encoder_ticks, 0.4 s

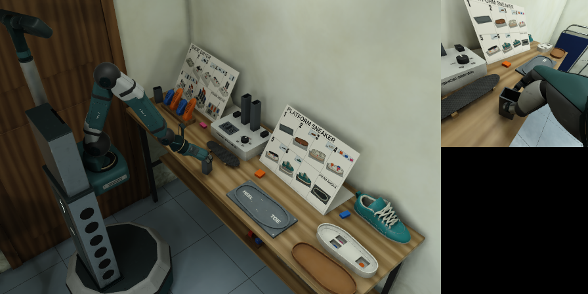R joints 36 12 143 -21 45, 447 -241 82, 49 17 -86, 33 -94 0, 15, tips 16 25 124, 15 68 126, 7 43 71. Torso joints 529. Base. Camera -359 -1395 1370, 46 60 -66, 78 -63 -2
2460,2184,3670,1805,2562,15,16,25,124,15,68,126,7,43,71,529,0,0,2048

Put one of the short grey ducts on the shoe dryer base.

2460,2161,3664,1836,2553,27,16,15,125,15,79,126,7,43,71,529,0,0,2048
